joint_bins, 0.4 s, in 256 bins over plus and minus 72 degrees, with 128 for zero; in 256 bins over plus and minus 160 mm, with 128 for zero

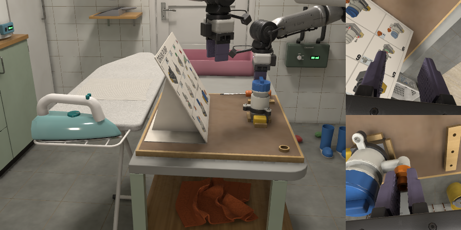R joints 44 42 -81 108 -129 79 23, 399 -180 138, 0 1 -100, 68 -73 -1, 14. L joints 75 31 -102 124 69 -82 -15, 360 80 278, 0 0 -100, -94 35 0, 46. Torso joints 602. Base. Camera -378 854 523, 72 -59 -38, -64 -77 -1

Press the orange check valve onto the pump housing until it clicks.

127 127 128 125 128 125 127 0 128 128 128 128 128 128 128 124 128 128 128 128
